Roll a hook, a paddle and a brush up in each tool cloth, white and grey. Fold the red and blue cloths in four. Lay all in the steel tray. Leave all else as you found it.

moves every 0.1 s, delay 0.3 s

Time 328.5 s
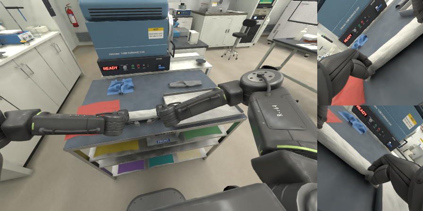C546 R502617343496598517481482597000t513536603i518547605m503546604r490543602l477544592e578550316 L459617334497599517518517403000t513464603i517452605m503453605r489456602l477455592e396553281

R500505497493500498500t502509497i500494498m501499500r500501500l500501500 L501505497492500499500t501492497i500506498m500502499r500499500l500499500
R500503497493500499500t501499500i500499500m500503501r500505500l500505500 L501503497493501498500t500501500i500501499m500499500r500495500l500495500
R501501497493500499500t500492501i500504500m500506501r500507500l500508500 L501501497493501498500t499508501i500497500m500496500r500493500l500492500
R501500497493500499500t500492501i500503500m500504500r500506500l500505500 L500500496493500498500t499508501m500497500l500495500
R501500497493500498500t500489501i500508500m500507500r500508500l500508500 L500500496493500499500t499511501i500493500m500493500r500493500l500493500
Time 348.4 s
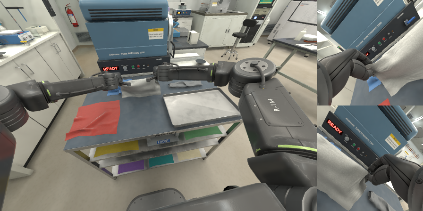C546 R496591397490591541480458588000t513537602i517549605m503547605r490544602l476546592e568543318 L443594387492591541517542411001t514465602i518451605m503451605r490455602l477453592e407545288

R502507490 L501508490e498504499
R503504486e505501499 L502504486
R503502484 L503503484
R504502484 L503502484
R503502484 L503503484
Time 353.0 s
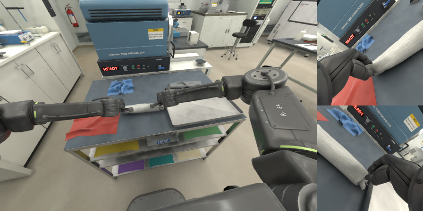C546 R503614364498599515477485596000t513537602i517549605m503547605r490544602l476546592e579548316 L449616353497599515519515403001t514465603i518451605m503451605r490455602l477453592e397550281

R496505509484499491500 L498503507483500496500
R496505509484499490500 L498503507483500496500
R496505509485499490500 L498504508483500496500
R497505509485499490500 L498505508483500497500
R497505509485499491500 L499505508483500497500
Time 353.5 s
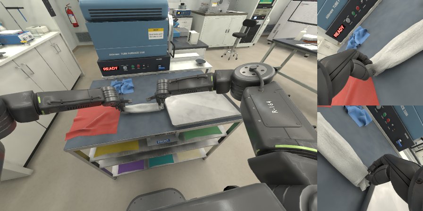C546 R502617367510599495475508597000t513537602i517549605m503547605r490544602l476546592e571546318 L448617355501600492519492402001t514465603i518451605m503451605r490455602l477453592e400546284

R497505509485499491500 L499504507484500497500i499505499
Re474505503 L500503505488500497500
hold
L500500500m500502499l499501500
Li500505498r500501500
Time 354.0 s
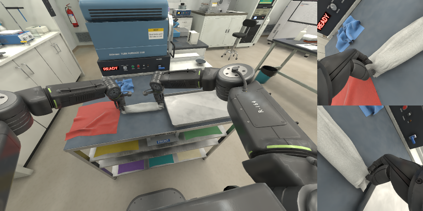C546 R501619370523594475477530592000t513537602i517549605m503547605r490544602l476546592e560548320 L448619358505595470519470407001t514465603i518451605m503451605r490455602l477453592e406548288

R500500499500500500500 Ll500501500
hold
hold
hold
L500499499501500500500
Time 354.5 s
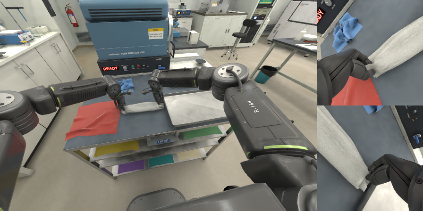C546 R501619370525593472477533591000t513537602i517548605m503547605r490544602l476546592e556548321 L448619358507594466518466408001t514465603i518452605m503451604r490456602l477454592e408549290

R500499500501500500500t501502499i500497499m500500499r500501500l500501500 L500499500502500500500t500494498
R500499500502500501500t500495501i501501500m500503500r500506500l500505500 L500499500503500501500t500497499i500503499m500501500r500498500l500498500
R500498501503500501500t500491502i501503500m500504500r500507500l500506500 L500499500503500501500t499504501i500499500m500498500r500494500l500494500
R501498500504500501500t500486502i500508501m500508501r500510500l500509500 L500498500503500501500t499511502i500493501m500494501r500490500l500490500
R501498500t500492502i500505501m500503501r500504500l500505500 L500498500504500501500t499508502i500496501m500497501r500493500l500494500
R500498500504500501500t500491501i500508501m500507501r500507500l500508500 L500498500t499511501i500492501m500493501r500492500l500491500
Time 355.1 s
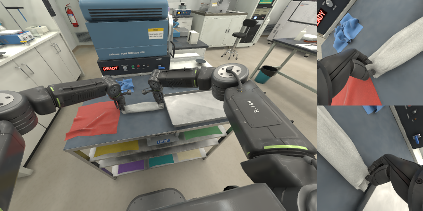C546 R500619370525593473477533592000t513536602i517548605m503548604r490546602l476548592e556548321 L448619358507594468518467407002t514465603i518452605m503451605r490456602l477454592e408549289

Rt500498500i500502500m500502500r500502500l500503500 L500498500504500501500t500503500i500498500m500499500r500498500l500498500e500497500
R500498500503500501500t500493500i500506500m500507500r500507500l500507500 L500498500t500506500i500494500m500494500r500494500l500493500e500496499
R500498500503500501500t500499500i500500499m500501500r500501500l501501500 L500498500503500500500t501500500i500500499m500499500r500499500l500499500
R501499500504500501500t500494500i500505500m500505500r500506500l501506500 L500498500503500500500t500506500i500495500m500494500r500494500l500494500
R501497500504500501500t500499500i500501500m500501500r500501500l500501500 L500497500504500501500t500501500i500499500m500499500r500499500l500499500
